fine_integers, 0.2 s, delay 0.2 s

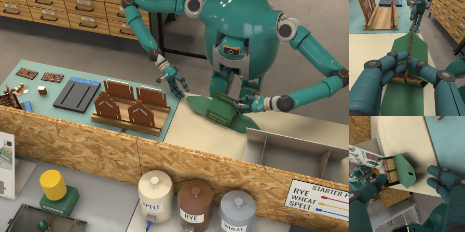R 374 -154 908, 34 80 -50, -18 -46 -87, 70, tips 0 -44 145, 12 43 147, -12 43 146. L 405 128 974, -2 -91 -41, -100 1 1, 0, tips 0 10 144, 12 -4 145, -12 -6 144. Base. Camera 1727 476 2454, -58 -30 -76, -42 91 -3
37389,-15357,90822,-20638,4082,-2535,6996,0,-4401,14526,1151,4281,14686,-1152,4329,14634,40463,12772,97401,15021,-15104,9648,0,0,1050,14398,1152,-397,14512,-1151,-635,14447,0,0,0

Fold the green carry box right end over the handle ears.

37524,-14207,90779,-20639,4081,-2536,6994,0,-4343,14505,1152,4252,14685,-1151,4300,14632,40498,12784,97412,15006,-15087,9668,0,0,-249,13798,1152,1098,13613,-1151,-42,14251,-2,-1,0
